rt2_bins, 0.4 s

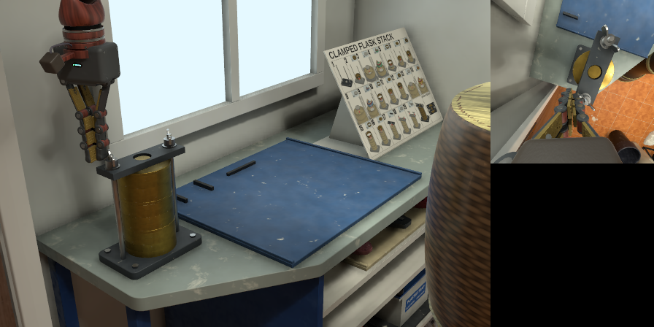R 642 376 220, 1 1 -100, -90 -43 -1, 0. Base. Camera -200 819 568, 68 -63 -38, -69 -73 -3

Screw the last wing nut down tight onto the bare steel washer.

0 113 125 145 129 128 188 189 128 128 128
